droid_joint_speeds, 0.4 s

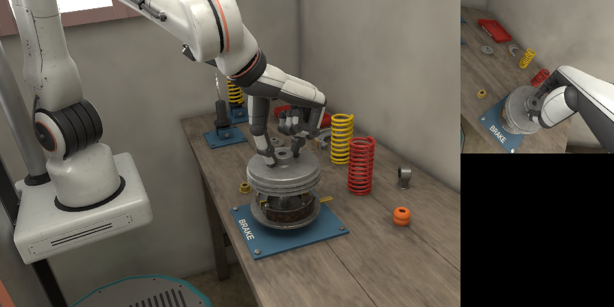R joints 55 1 114 24 64 -104, 437 -313 168, 0 0 -100, 99 17 0, 19, tips 22 38 176, 21 93 178, 9 64 89, -15 61 79, -31 59 72. Torso joints 427. Base. Camera 138 -856 497, 29 84 -46, 92 -38 -11

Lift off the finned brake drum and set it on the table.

[0.15, 0.08, -0.24, -0.09, -0.07, 0.40, 0.97, -0.004, 0.001, 0.000, 0.000, 0.000, 0.000, 0.000, 0.000, 0.000, 0.000, 0.000, 0.000, 0.000, 0.000, 0.000, 0.000, 0.000, 0.000, 0.000]
